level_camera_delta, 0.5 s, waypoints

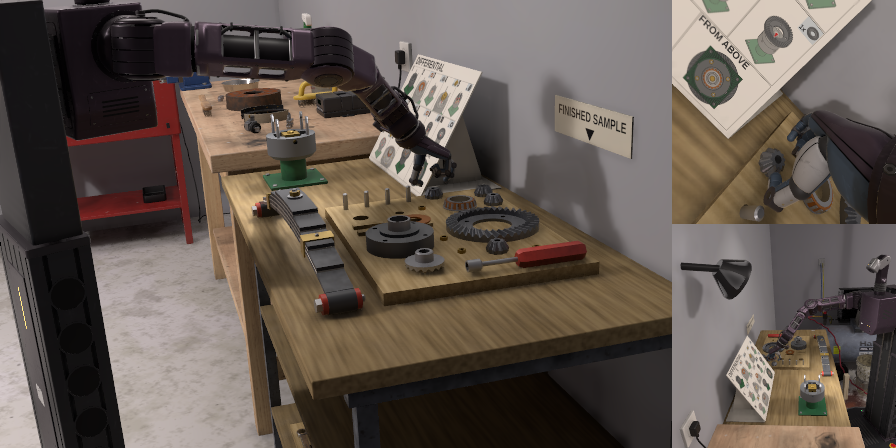R 173 465 1670, 0 100 0, 94 0 34, 31, tips 13 10 91, 13 69 92, 5 36 63, -8 34 56, -18 33 51. Base. Camera 514, -2 31 95, 100 7 0

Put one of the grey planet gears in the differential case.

R500528499500508500499t500500499i500500499m499500500r500500499l501500499 B500500500
